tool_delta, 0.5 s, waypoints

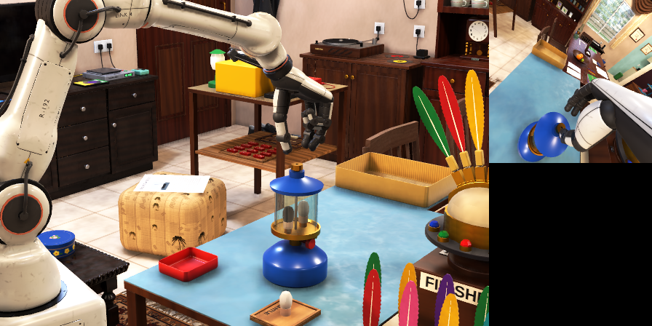R 124 441 1613, 0 100 -1, 81 1 59, 44, tips 21 34 176, 34 99 178, 9 99 178, -14 57 94, -30 56 84. Camera 1549, 0 29 96, 100 0 0

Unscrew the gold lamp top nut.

R497496510500501515482t501515498i499492499m500492499r500500497l500500497
